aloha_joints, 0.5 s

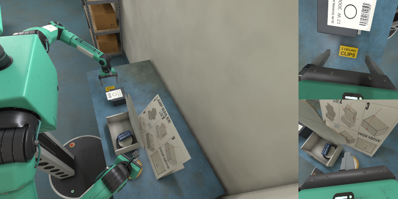R joints -14 40 8 133 -122 73 -17, 443 -289 240, 50 45 -74, 66 -75 -1, 0. L joints 5 69 -38 116 63 -66 129, 385 372 81, 1 -18 -98, -100 -4 0, 109. Torso joints 823. Base. Camera 384 -505 1039, 22 55 -81, 96 -28 8
[0.089, 1.196, -0.665, 2.018, 1.104, -1.150, 2.251, 0.99, -0.248, 0.692, 0.134, 2.330, -2.136, 1.273, -0.298, 0.00, 0.823, 0.000, 0.000, 0.000]

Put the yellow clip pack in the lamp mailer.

[0.072, 1.142, -0.692, 1.945, 1.060, -1.113, 2.210, 0.99, -0.248, 0.692, 0.133, 2.329, -2.136, 1.273, -0.298, 0.00, 0.822, 0.000, 0.000, 0.000]
